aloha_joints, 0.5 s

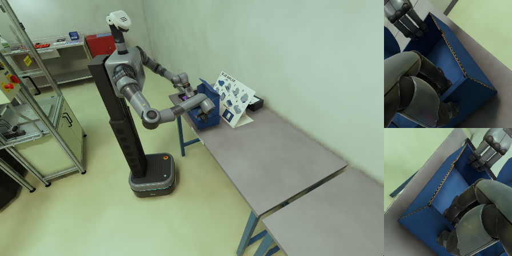R joints 30 54 -37 98 94 -70 -81, 540 -186 958, 20 7 -98, -29 96 1, 4, tips 18 37 122, 24 57 123, 6 58 123, -14 58 121. L joints 19 49 -49 124 42 -55 -14, 468 65 957, 20 6 -98, -29 96 0, 4, tips 18 -38 122, 25 -59 124, 6 -60 124, -14 -60 122. Torso joints 792. Base. Camera 403 -1184 1737, 3 77 -64, 100 -9 -5
[0.335, 0.853, -0.855, 2.159, 0.733, -0.955, -0.251, 0.04, 0.018, -0.038, 0.122, 0.025, -0.059, 0.124, 0.006, -0.060, 0.124, -0.014, -0.060, 0.122, 0.526, 0.935, -0.638, 1.702, 1.643, -1.217, -1.420, 0.04, 0.018, 0.037, 0.122, 0.024, 0.057, 0.123, 0.006, 0.058, 0.123, -0.014, 0.058, 0.121, 0.792, 0.000, 0.000, 0.000]

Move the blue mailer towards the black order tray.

[0.324, 0.827, -0.873, 2.127, 0.689, -0.935, -0.240, 0.00, 0.023, -0.061, 0.112, 0.024, -0.046, 0.119, 0.006, -0.056, 0.123, -0.014, -0.056, 0.121, 0.529, 0.912, -0.654, 1.661, 1.630, -1.209, -1.459, 0.00, 0.022, 0.059, 0.113, 0.023, 0.044, 0.118, 0.006, 0.053, 0.121, -0.014, 0.055, 0.120, 0.792, 0.000, 0.000, 0.000]
